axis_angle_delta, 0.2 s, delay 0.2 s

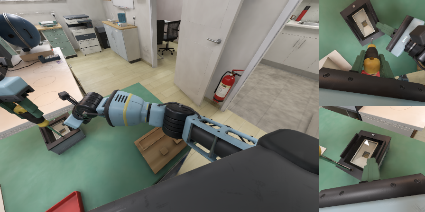R 558 274 97, 32 72 -61, 91 -41 0, 0. L 497 303 233, -1 1 -100, -20 -98 -1, 33. Base. Head -18 47. Camera 166 -25 498, 65 -21 -73, -31 -95 0

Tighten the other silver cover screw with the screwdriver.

right position: 0.2 -0.1 -0.8; rotation: -0.87 0.46 -0.16 1.1; gripper: 0.0
left position: 0.3 0.4 -0.4; rotation: -0.01 0.01 -1.00 52.6; gripper: 0.0
base: 0.0 0.0 0.0
head: 0.1 0.0
